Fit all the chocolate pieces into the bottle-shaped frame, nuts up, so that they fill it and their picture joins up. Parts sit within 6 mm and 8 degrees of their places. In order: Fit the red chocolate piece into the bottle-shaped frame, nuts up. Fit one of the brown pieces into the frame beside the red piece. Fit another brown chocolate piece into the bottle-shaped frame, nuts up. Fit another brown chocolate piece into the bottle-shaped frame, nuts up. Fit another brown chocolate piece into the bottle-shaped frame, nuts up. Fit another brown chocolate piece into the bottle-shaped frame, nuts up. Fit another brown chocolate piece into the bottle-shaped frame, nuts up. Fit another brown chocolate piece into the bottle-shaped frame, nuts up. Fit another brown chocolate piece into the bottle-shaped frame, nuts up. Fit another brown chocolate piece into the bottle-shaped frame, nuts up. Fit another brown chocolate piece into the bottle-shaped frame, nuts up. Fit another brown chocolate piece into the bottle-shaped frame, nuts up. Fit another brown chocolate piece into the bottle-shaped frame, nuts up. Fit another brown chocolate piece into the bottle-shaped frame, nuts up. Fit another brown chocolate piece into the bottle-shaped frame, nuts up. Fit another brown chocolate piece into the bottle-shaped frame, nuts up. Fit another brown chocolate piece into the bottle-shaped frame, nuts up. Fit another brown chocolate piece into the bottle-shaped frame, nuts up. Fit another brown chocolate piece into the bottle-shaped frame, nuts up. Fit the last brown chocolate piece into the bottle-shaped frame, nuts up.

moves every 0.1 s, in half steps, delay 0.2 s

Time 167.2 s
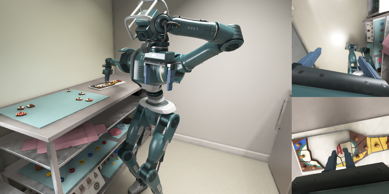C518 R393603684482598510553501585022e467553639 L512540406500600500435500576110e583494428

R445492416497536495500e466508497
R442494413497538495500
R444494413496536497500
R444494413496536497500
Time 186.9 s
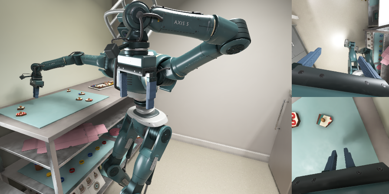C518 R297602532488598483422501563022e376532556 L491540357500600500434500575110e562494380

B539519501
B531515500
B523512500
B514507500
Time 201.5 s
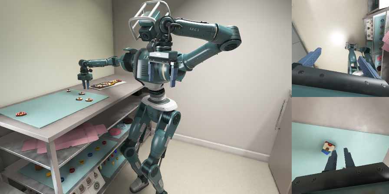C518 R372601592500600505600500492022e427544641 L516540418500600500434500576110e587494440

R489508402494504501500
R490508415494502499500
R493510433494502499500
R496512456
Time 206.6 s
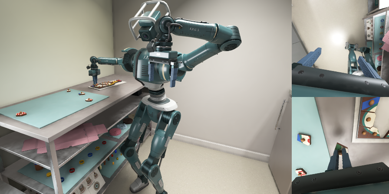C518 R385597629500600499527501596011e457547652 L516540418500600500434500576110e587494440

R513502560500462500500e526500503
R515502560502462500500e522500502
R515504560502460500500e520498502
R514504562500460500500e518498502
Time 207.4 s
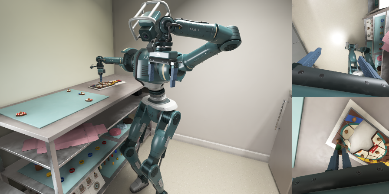C518 R391598655500600500471500596011e467545652 L516540418500600500434500576110e587494440

R509506545500472500500
R506510530500480500500e504506499
R505516517500488500500
R502526509
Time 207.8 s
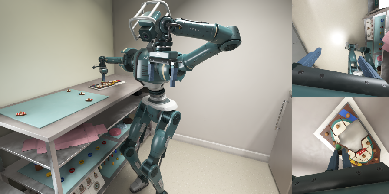C518 R394600665500600499450501587011e468545653 L516540418500600500434500576110e587494440

R502534502
R500526500
R500512500
hold
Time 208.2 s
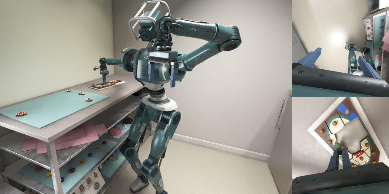C518 R394605667500600499447501585011e468546652 L516540418500600500434500576110e587494440

hold
R498500500499500504500
R498502500491500515500
R500504500483502525500e542536492
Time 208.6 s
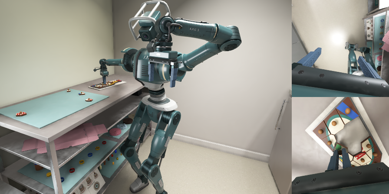C518 R394606667499600499447500585011e468547652 L516540418500600500434500576110e587494440

R502506498479504533500
R500506498479504535500
R498504498479502533500e543518490
R498502498480502529500e537442507
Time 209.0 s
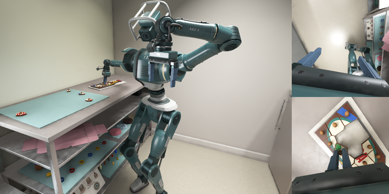C518 R394607667477596486449500586011e478555650 L516540418500600500435500576110e587494440

R500502500486502520500e524420513
R503504505
R500508502
R500510500e498494502
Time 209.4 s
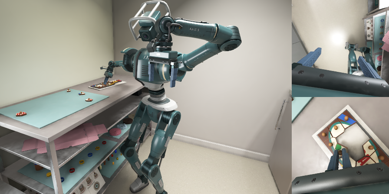C518 R394608666463590477450501587011e483545651 L516540418500600500434500576110e587494440

R500512498e498490502
R500510500e498488502
R500512500e493490503
R502514498500500500497e498492502
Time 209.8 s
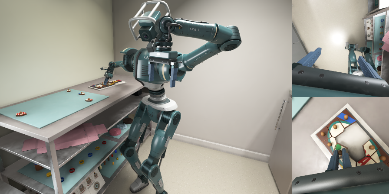C518 R394609666463590477450501587011e482544651 L516540418500600500434500576110e587494440

R500502502500500500507e500502500
R498500502500500498500e498508500
hold
R500502500
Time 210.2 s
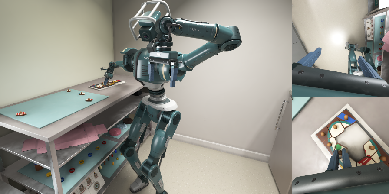C518 R394609667463590477450501587011e482543651 L516540418500600500435500576110e587494440

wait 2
R500496502
R500492502
R498490502
R500492500
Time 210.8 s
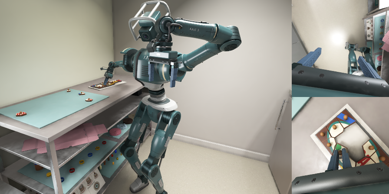C518 R393609667463590477450501587011e482543651 L516540418500600500434500576110e587494440

hold
hold
hold
R500504498
R503506496500498500500
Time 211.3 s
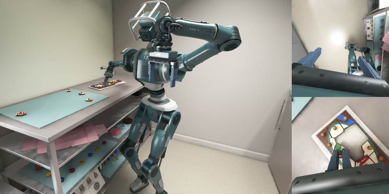C518 R393608667463590477450501587011e482543651 L516540418500600500434500576110e587494440

R502508498
hold
R500502500
hold
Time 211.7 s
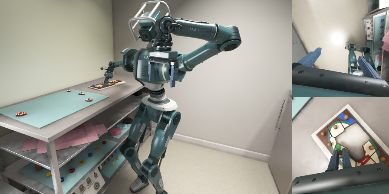C518 R394609667463590477449501586011e482543651 L516540418500600500434500576110e587494440

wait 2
R500502500
R500506500
R500508500
R500510500e496496501
R502514498e498490502
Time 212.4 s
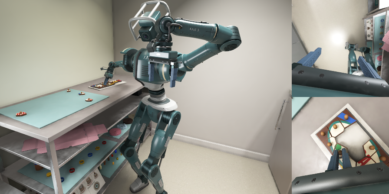C518 R394609667463590477449501586011e482543651 L516540418500600500435500576110e587494440

R498502502e502504498
hold
hold
hold
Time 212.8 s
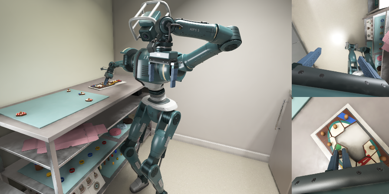C518 R394609667463590477449501586011e482543651 L516540418500600500434500576110e587494440

hold
hold
R498498502
R498492502
R498490500
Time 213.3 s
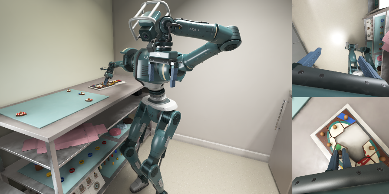C518 R394609667463590477449501586011e482543651 L516540418500600500434500576110e587494440

R500492500
hold
R500498500
hold
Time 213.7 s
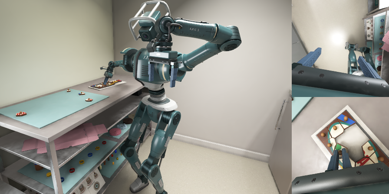C518 R393608667464590477449501586011e481542651 L516540418500600500434500576110e587494440

hold
R500496500503500496500
R500492500504498493500
R498490500507498483500
R500494502511498478500
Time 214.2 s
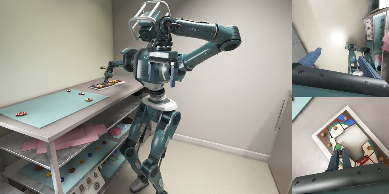C518 R393607667465591478449501586011e481541652 L516540418500600500434500576110e587494440

R500498500513498474500
R500500500513500474500
R500502500513500474500
R500502500513498476500
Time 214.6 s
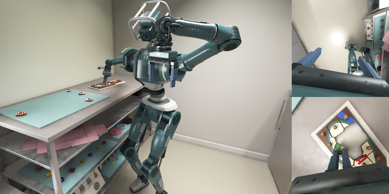C518 R393606667481597485448504586011e472533653 L516540418500600500434500576110e587494440

R500504500509498484500
R498502500506500491500
R500502500
R500500500500500498500
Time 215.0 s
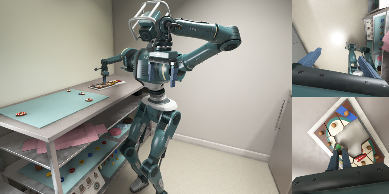C518 R393607667496600492448505586011e465529653 L516540418500600500435500576110e587494440

hold
hold
hold
R500504500
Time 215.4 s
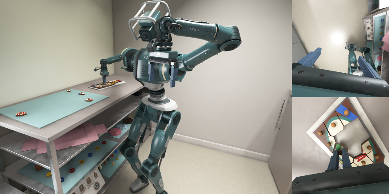C518 R393607667497600493449505586011e464529653 L516540418500600500434500576110e587494440

R502508498
R502510498
R502510500
R500510500
R500508498
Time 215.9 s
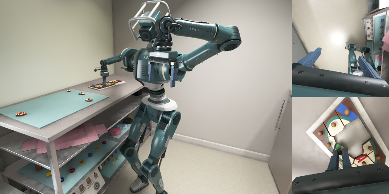C518 R394609667497600493449505586011e464530653 L516540418500600500434500576110e587494440

R502506498
R506504499
R506504499
hold
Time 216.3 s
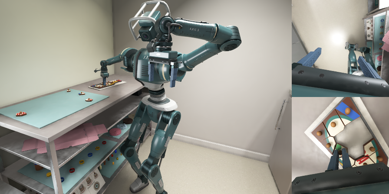C518 R394610666497600493449505586011e464530653 L516540418500600500434500576110e587494440

R500502498
Re502506500
hold
hold
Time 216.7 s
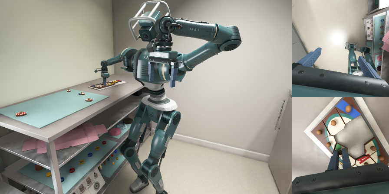C518 R395611666497600493449505586011e465530653 L516540418500600500434500576110e587494440

R500502498498498500511
hold
R500502500500500500500
hold
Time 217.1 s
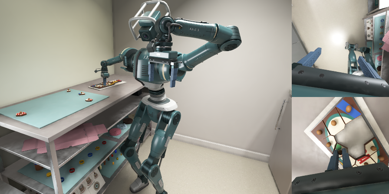C518 R395611666497600492448505585021e465531653 L516540418500600500434500576110e587494440

R500500500
R500490500
R500476500
R499466494500502500500
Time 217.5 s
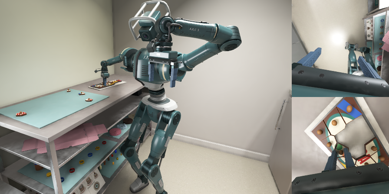C518 R395610666497600493448505585022e465530653 L516540418500600500434500576110e587494440

R499466484500506500500
R498474461500514498500
R498482438502522498500e506488499
R498488418502530498500
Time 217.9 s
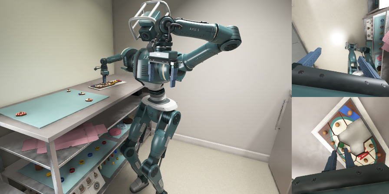C518 R394603662497600493453505588022e467526653 L516540418500600500434500576110e587494440

R496490405502534498500
R497494400502536498500
R496494399500536498500
R496496399500536498500e472492497
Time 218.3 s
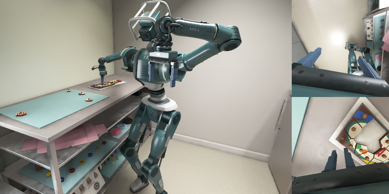C518 R394601643497600496475503597022e466522652 L516540418500600500434500576110e587494440

R496496399500536498500e468500498
R498498398500538498500
R497498400500538498500
R497500400500536498500
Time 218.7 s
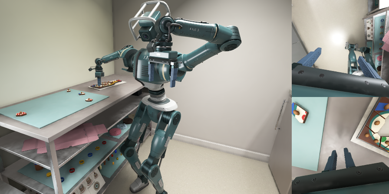C518 R393600621498600497501503600022e459521652 L516539418500600500434500576110e587494440

R497502400500536498500
R496502399500538498500e428522482
R496504397500538498500e425528479
R498506398500538500500
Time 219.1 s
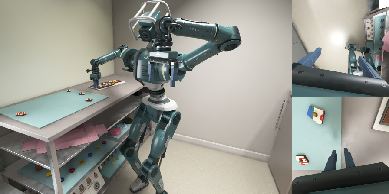C518 R392601600499600499527502596022e445523649 L516540418500600500434500576110e587494440

R497506400500536500500
R497508400500536498500
R497508400498536498500
R497508412498534500500
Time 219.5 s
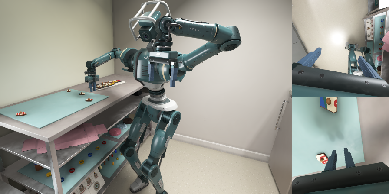C518 R391602578500600499552501586022e427529642 L516540418500600500434500576110e587494440

R498508426500528500500
R500512449500518500500
R500514469500510500500
R498508487498506500500
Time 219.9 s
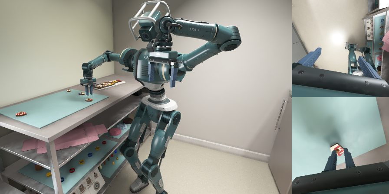C518 R390604562500600499568500574022e414534632 L516540418500600500434500576110e587494440

hold
R500500500
hold
R500502500
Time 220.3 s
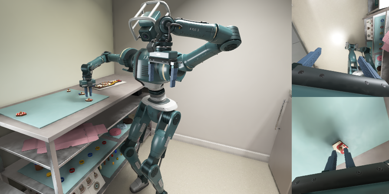C518 R390605560500600499570501572022e413535631 L516540418500600500434500576110e587494440

R500512500
R500522500
R500528500
R500528500
R500518500
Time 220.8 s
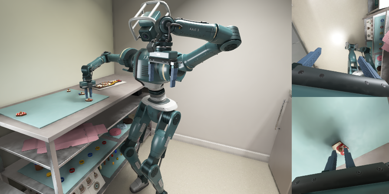C518 R390609560500600499570501572022e413536631 L516540418500600500434500576110e587494440

R500508500
R500504500
hold
hold
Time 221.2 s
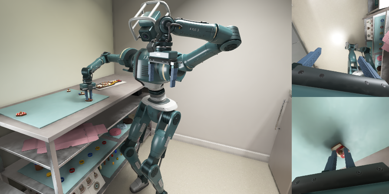C518 R390611560500600499569501572022e412536630 L516540418500600500434500576110e587494440

R500500500500500500487
hold
hold
hold
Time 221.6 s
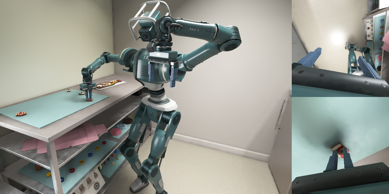C518 R390612560500600499569501572012e412536630 L516540418500600500434500576110e587494440

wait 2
R500482502
R500462502
R500448508500496500500
R499446516500494500500
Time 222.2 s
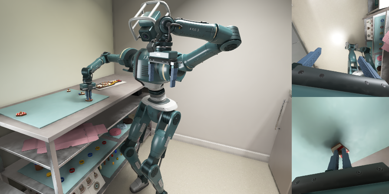C518 R390609561500600499570501572011e413535631 L516540418500600500434500576110e587494440

R497460538500486500500
R496476560500478500500
R496486583502470500500e562478549
R493490597502466500500e572478549
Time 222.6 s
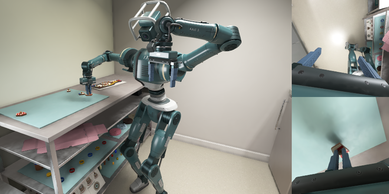C518 R390600566500600499564501577011e420532637 L516540418500600500434500576110e587494440

R492492602500464500500e579478546
R492494604500464500500
R494494603502462500500
R494496601502462500500
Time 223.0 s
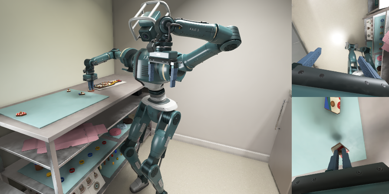C518 R389598587500600499543501590011e436527646 L516540418500600500434500576110e587494440

R494498601500464498500
R492498602500464498500e556492517
R492498602502462500500e550498514
R494500601502462500500e543500511
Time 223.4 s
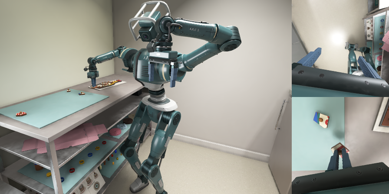C518 R388597609501600499518501598011e449523650 L516540418500600500434500576110e587494440

R494502601500462500500
R492504602500462500500
R492506602502464500500
R492506600502464500500
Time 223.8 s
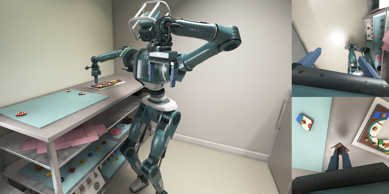C518 R386597630500600499490501599011e457523652 L516540418500600500434500576110e587494440

R492506600500462500500e505516503
R493506598500462500500
R495508589500468500500
R496508573502472500500
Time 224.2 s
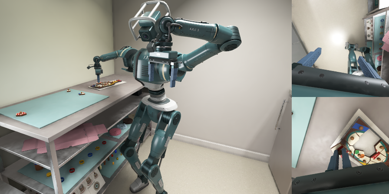C518 R385598652500600499464501593011e458525652 L516540418500600500434500576110e587494440

R497510548502480500500
R498514528500488500500
R499526514
R499534506
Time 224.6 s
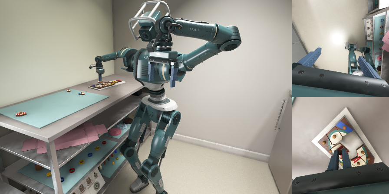C518 R384600666500600499448501585011e456527652 L516540418500600500434500576110e587494440

R498526500
R500512498
hold
hold
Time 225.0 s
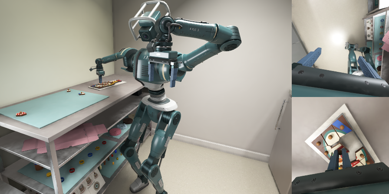C518 R384606667501600499447501585011e454529652 L516540418500600500435500576110e587494440

R500500500
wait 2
R500504500
R500508500
R500510500
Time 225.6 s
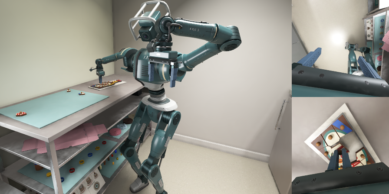C518 R384607667500600499447501585011e454529652 L516540418500600500434500576110e587494440

R500510500
R500510500e502510500
R500510500
R502510498
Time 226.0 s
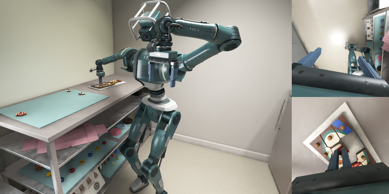C518 R384609667500600499447501585011e454530652 L516540418500600500434500576110e587494440

R503508496
R503506496
R502504498
R500504498
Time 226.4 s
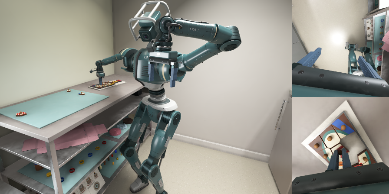C518 R385611666500600499447501585011e454530652 L516540418500600500434500576110e587494440

hold
R500500500
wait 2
R500500500500500500511
hold
